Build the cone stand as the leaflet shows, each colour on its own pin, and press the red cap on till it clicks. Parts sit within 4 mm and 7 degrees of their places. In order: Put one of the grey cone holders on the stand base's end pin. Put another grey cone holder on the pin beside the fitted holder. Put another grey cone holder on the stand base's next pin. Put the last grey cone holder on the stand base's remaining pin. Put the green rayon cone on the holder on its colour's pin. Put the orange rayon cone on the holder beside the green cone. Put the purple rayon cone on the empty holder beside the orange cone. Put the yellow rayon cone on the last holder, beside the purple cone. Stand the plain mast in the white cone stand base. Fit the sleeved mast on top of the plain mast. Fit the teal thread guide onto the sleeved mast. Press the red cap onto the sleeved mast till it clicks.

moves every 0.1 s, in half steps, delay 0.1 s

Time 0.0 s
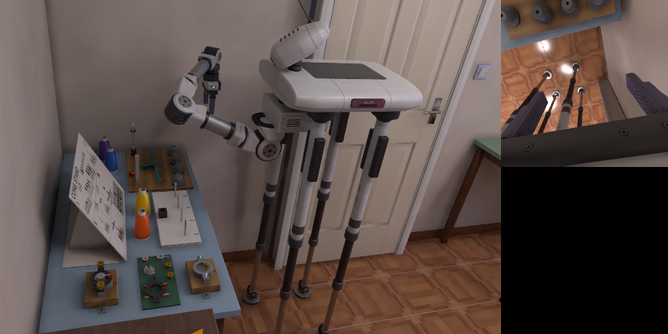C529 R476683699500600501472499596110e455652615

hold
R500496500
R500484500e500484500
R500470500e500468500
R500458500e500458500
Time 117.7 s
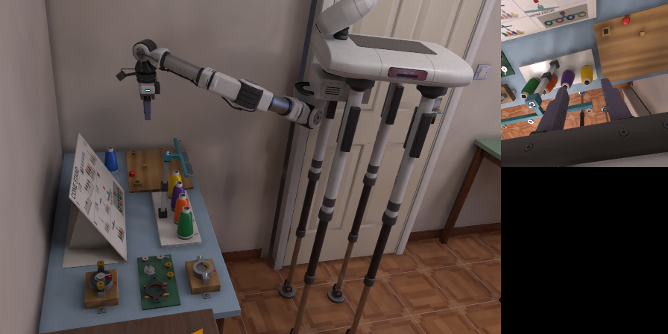C529 R425661616501600500473501596045e511626602

R440504588
R442510587
R445520584501500502500
R449544575
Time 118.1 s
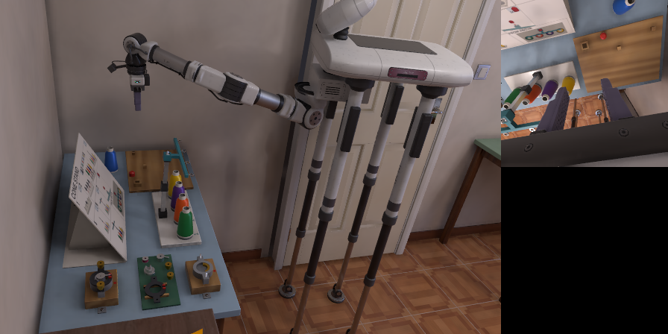C529 R412662635501600500472501596045e498628621

R457566563
R470586543
R483598524
R493604508
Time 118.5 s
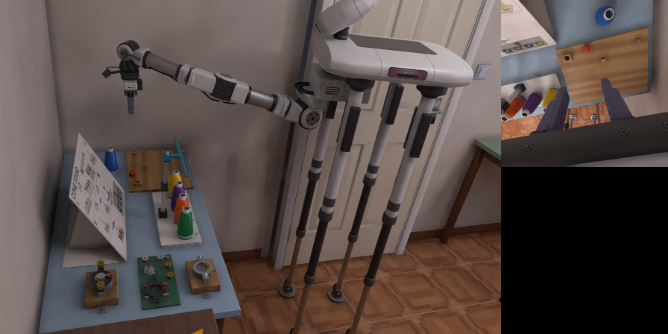C529 R403675649500600500473500596045e490636635

R498604501
R500604500
R502604499
R502606499
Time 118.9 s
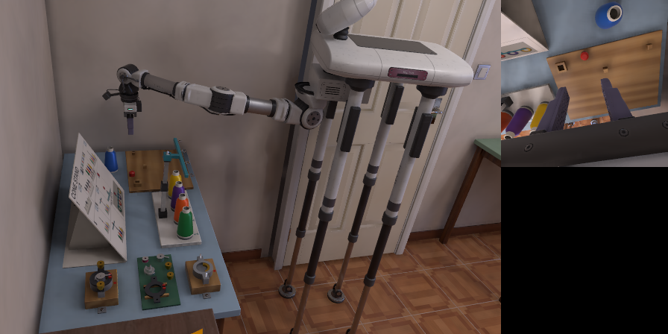C529 R402698650500600500472500596045e490646629

R500606500
R499604503
R500598500
R500576500
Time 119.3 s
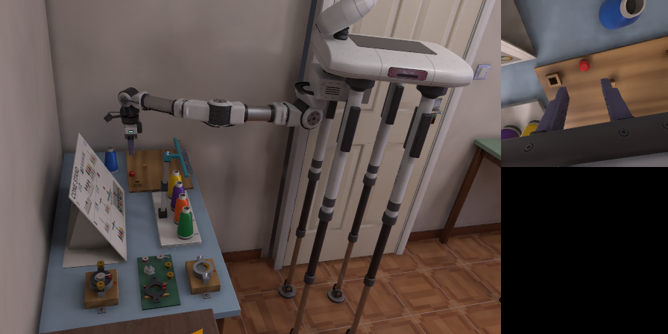C529 R402721650500600500472500596045e490657627

R500552500
R500526500
hold
hold
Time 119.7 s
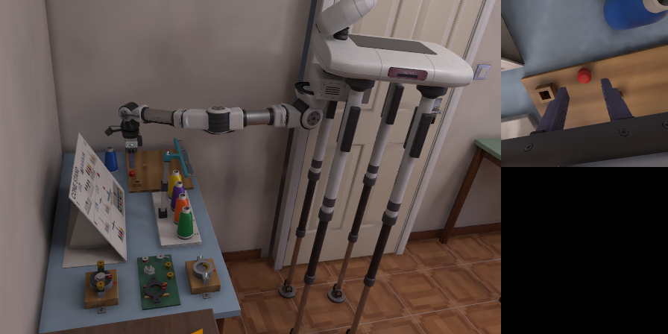C529 R402733650500600500473500596045e490664628

hold
hold
R500514500
R500530500
R500544500
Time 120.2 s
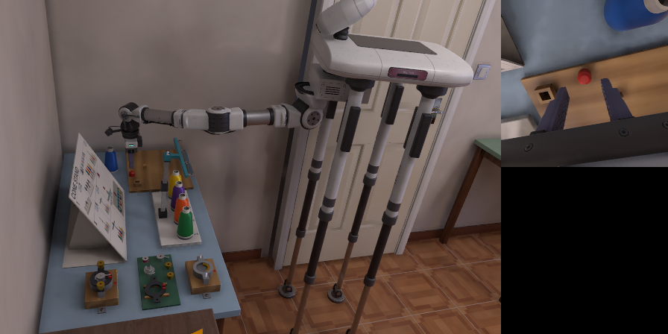C529 R402734650500600500472500596045e490664628

R502548499
R503544501
R500530500
R500516500
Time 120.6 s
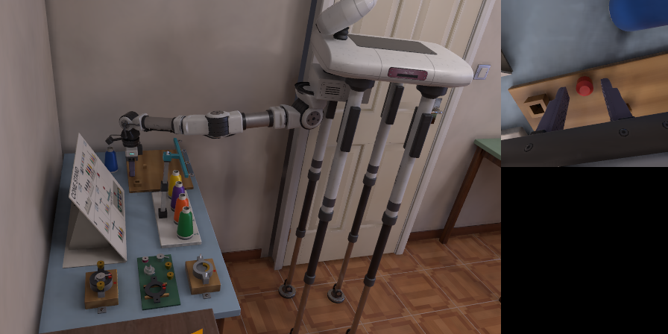C529 R403744650500600500472500596045e489670630

hold
hold
R500500500498498501460
R500500500500498500460
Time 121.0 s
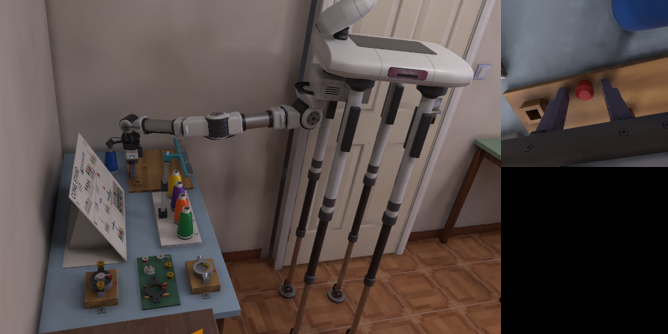C529 R403746650500600500473500596045e489670630

R500500500500500500460
R500500500500500500464
hold
hold
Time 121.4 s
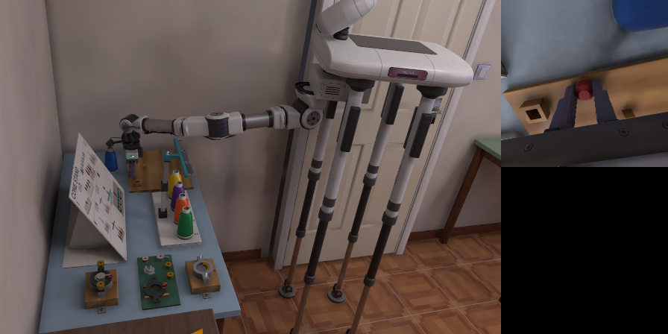C529 R403746650500600500472500596023e489670630

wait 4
R500474500
R503446496
R511422481
R524410466500500500500
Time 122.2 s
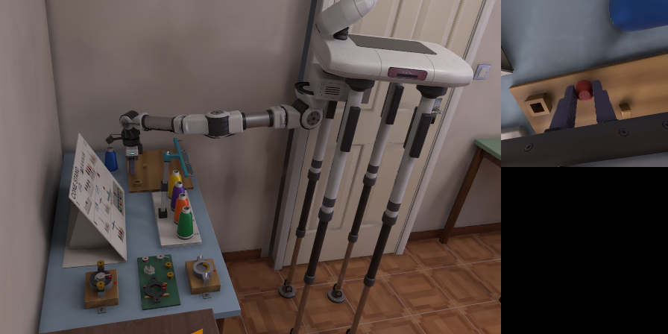C529 R403740650500600500472500596023e490667628

R536412450501500502500
R546420438e546446411
R551428431500500500500e550444419
R551430429498500501500e553452426
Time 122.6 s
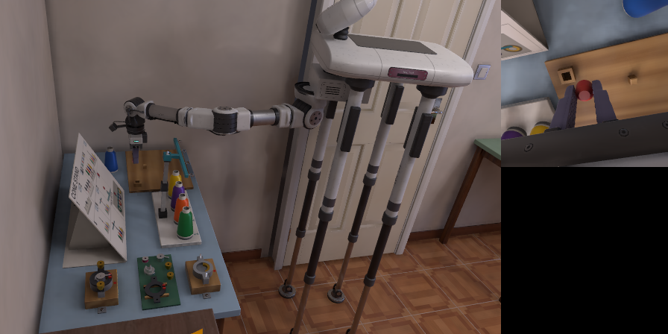C529 R410722639498600500472500596023e497656611

R551430429
R551428429501500502500
R551430431
R551430431
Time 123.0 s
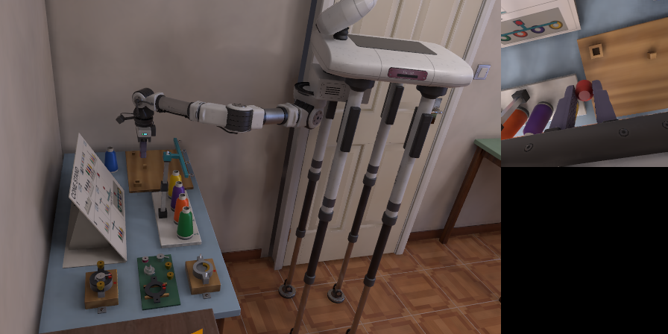C529 R421706624497600499472500596023e509646596

R551430431498502501500
R551428429
R551428429499500503500
R551430429
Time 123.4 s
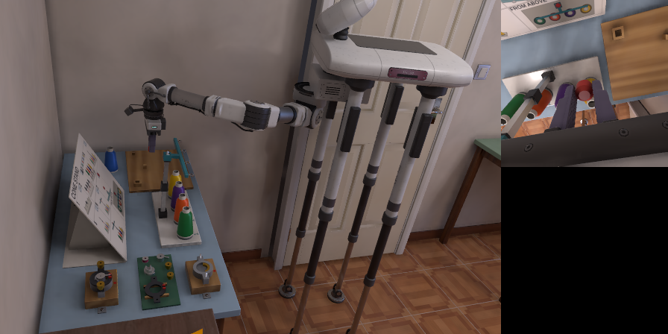C529 R432691609495600498473500596023e522638586

R550430432
R550430432500500500500
R551434429499500503500
R549442435
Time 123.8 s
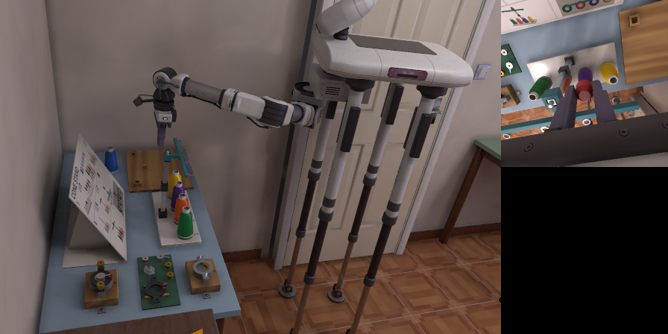C529 R443675594494600498472500596023e535631580

R534480455
R514520478
R504526494
R501510497
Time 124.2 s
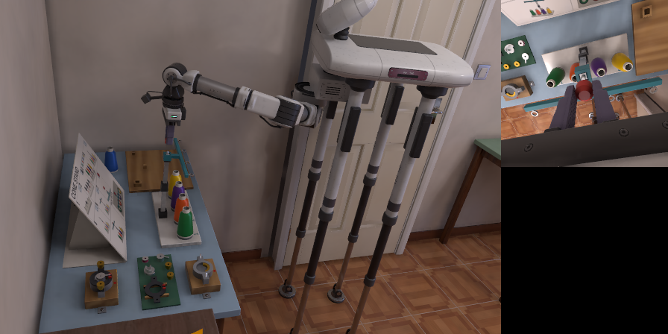C529 R450670584493600498472500596023e543629577

hold
hold
R498502501
hold
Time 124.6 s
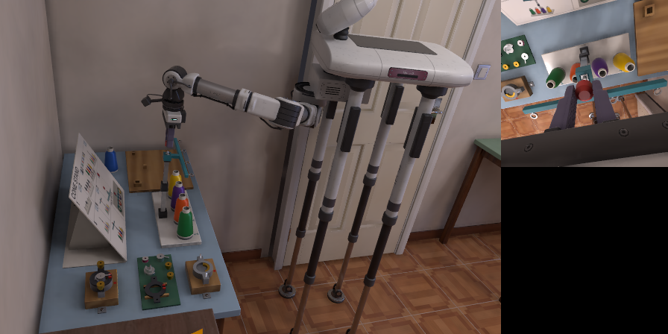C529 R451672584493600498472500596023e543630576

hold
R498502501
hold
hold
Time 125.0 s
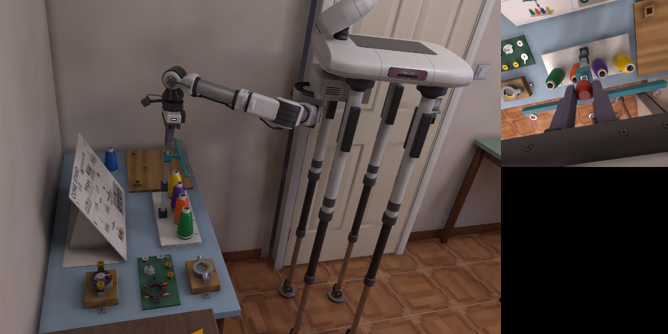C529 R450672584493600498472500596023e543630576

hold
R502508499
R501518497
R499524498
R500524500
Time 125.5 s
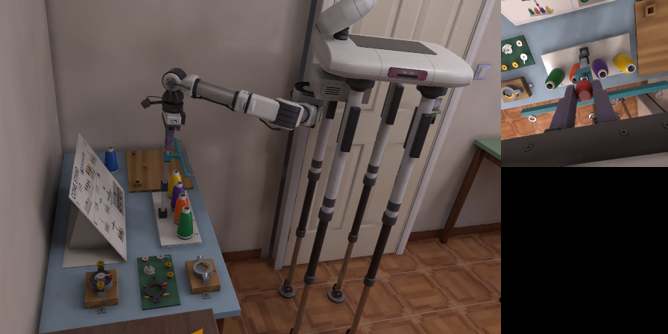C529 R450674584493600498472500596023e543631576

R498520501
R497516499
R497516499498500501500
R500516500
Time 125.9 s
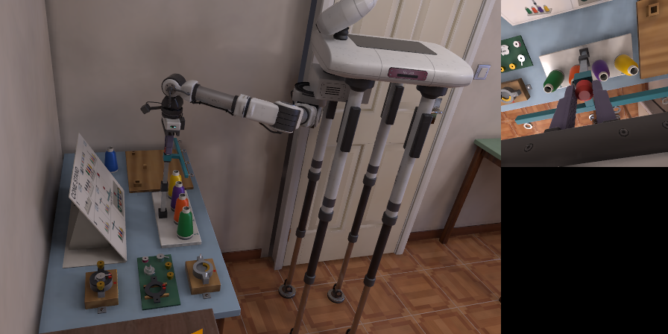C529 R450678584493600498472500596023e543633575

R500516500
R499520498
hold
hold
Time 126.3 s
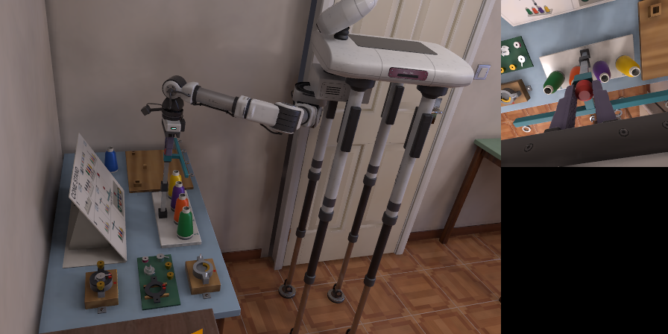C529 R450680584492600497472501596023e544633575

R500510500
R500502500
R500500500
R500500500500500500523
hold
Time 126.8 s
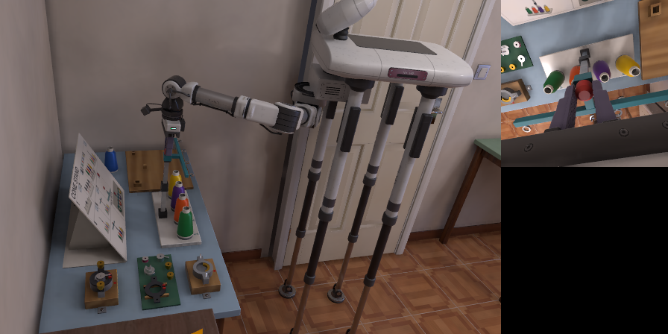C529 R450679584493600497472501596023e544633575

hold
hold
hold
hold
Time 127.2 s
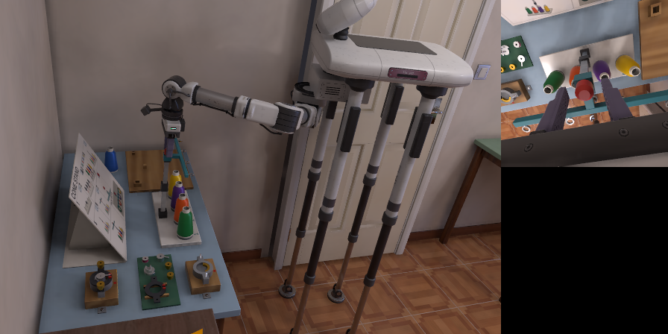C529 R450680584493600497472501596046e544633575

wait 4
R500498500
hold
hold
hold
R500480500500500500524
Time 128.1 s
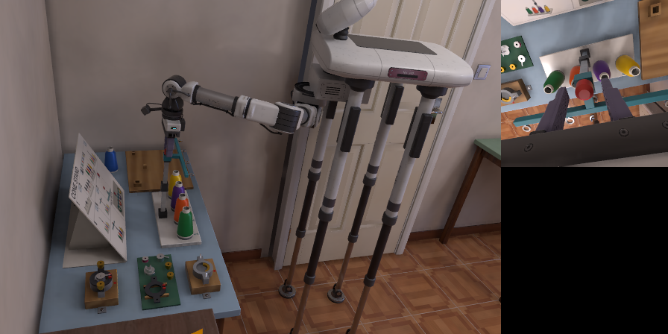C529 R450679584492600497472501596046e544633575

R501456502
R518436509
R539426521
R560432533
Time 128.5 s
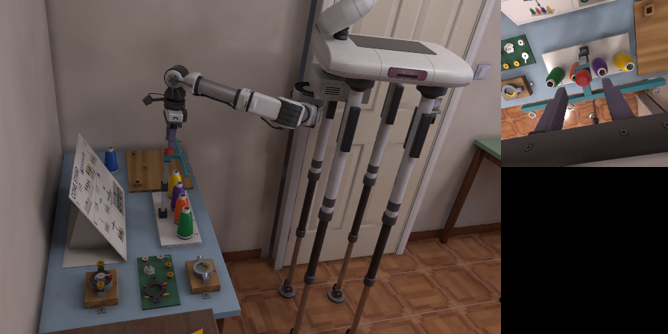C529 R453669585492600497472501596056e545629576

R570444540
R560460533e548470499
R542474524e534478502
R521488512
